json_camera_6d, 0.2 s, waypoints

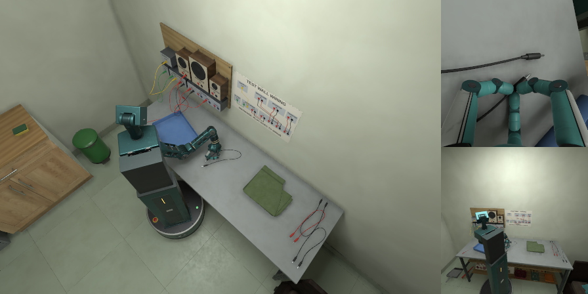R -87 88 1832, -38 76 53, -91 -41 -6, 8, tips 0 -11 137, 11 7 136, -10 6 137. Base. Camera 1620, 0 -52 -86
{"arm": {"position": [-0.087, 0.088, 1.832], "rotation": [-0.169, 0.511, -0.843, -0.911, -0.406, -0.064], "gripper": 0.008, "thumb": [0.000, -0.011, 0.137], "index": [0.011, 0.007, 0.136], "middle": [-0.010, 0.006, 0.137]}, "base": [0.000, 0.000, 0.000]}

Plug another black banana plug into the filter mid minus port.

{"arm": {"position": [-0.088, 0.089, 1.833], "rotation": [-0.169, 0.511, -0.843, -0.911, -0.407, -0.064], "gripper": 0.000, "thumb": [0.000, -0.008, 0.134], "index": [0.007, 0.005, 0.133], "middle": [-0.005, 0.003, 0.133]}, "base": [0.000, 0.000, 0.000]}
